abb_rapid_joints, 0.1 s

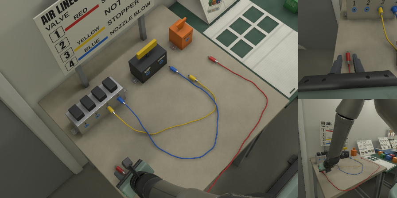R joints 34 42 -26 119 29 -18 7, 300 -521 879, 6 -71 -70, -100 -8 0, 29. Torso joints 532. Base. Camera 403 -187 2026, -27 -35 -89, -70 71 -7
MoveAbsJ [33.9,42.1,-25.9,119.1,29.2,-18.4,6.5], vmax, fine, tool0;
g_MoveTo 28.6;
Set_torso [532.4];
Set_base [0.0,0.0,0.0];

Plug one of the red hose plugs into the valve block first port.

MoveAbsJ [36.9,43.8,-23.4,118.0,26.6,-20.0,7.5], vmax, fine, tool0;
Set_base [-0.2,0.0,0.0];
